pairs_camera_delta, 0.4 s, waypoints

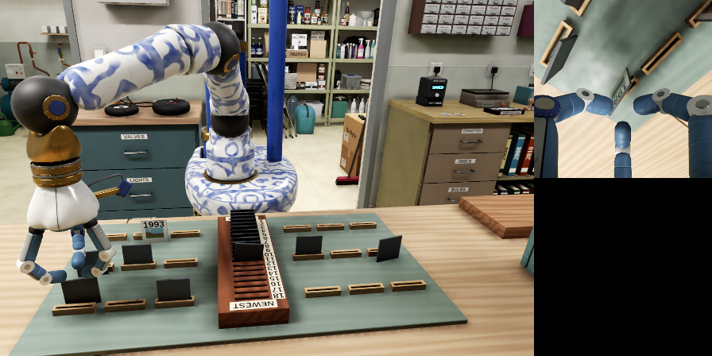R -286 145 547, -1 95 31, 31 30 -90, 25, tips 0 -20 132, 18 10 133, -18 10 132. Base. Camera 414, 2 -93 -37

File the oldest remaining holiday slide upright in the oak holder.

position x=+1 y=+16 z=+7 rotation rx=+0.2 ry=+0.1 rz=-0.2 grip=-14 thumb thumb_x=+0 thumb_y=+6 thumb_z=+0 index index_x=-8 index_y=-4 index_z=+0 middle middle_x=+7 middle_y=-3 middle_z=+0 | base forward=+0 left=+0 turn_left=+0.0
